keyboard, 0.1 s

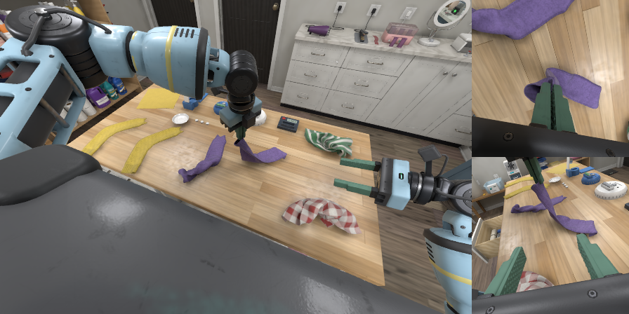R 280 368 237, -80 34 50, 54 2 84, 68. L 16 378 387, 2 99 13, 79 -9 60, 2. Base. Head 22 52. Camera 1385, 0 79 62, 100 0 0

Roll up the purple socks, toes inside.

L> a4 f6 s7 q2 l1 x1
